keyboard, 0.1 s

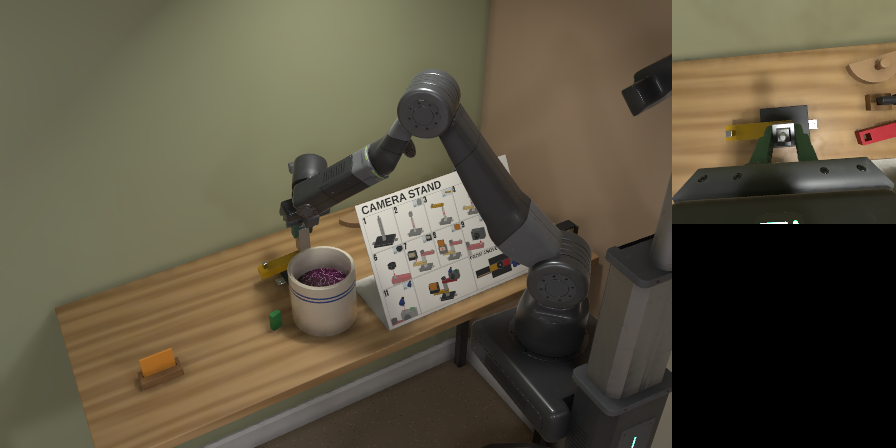R -137 1052 1401, -16 93 34, 89 -1 46, 28. Base. Camera 1191, -3 60 80, 100 5 0

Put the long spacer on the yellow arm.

> f4 x28
